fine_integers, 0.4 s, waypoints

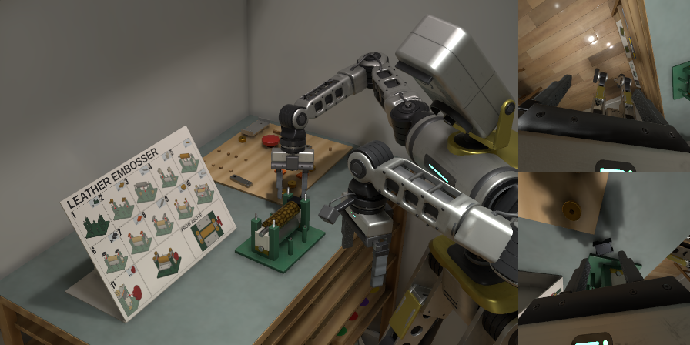R 292 -379 63, 10 24 -97, -92 39 0, 52. L 369 165 264, 0 0 -100, 0 -100 0, 110. Base. Camera 862 1045 1045, -27 -81 -51, -95 32 -1
29240,-37917,6315,-16166,24270,2149,5200,36877,16456,26354,31410,23,10,11000,0,0,0

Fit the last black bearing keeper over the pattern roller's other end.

29127,-37877,1862,-16169,24270,2151,5200,36861,16442,26350,31410,24,8,11000,-8,1,-1
